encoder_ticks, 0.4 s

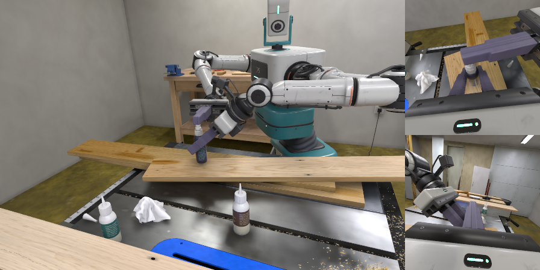R joints 101 -7 -111 93 -28 -37 -48, 437 333 185, 38 93 3, 93 -38 1, 0. L joints 66 103 -63 129 -80 41 -5, 448 328 98, 65 -39 -66, -50 -86 1, 33. Torso joints 325. Camera 491 1056 424, -8 -93 -37, -99 12 -8
3194,1966,783,3109,1735,1623,1505,0,2804,3221,1327,3517,1141,2510,1995,33,325

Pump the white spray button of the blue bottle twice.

3206,1965,778,3114,1761,1634,1500,0,2810,3228,1335,3521,1149,2508,1992,23,325
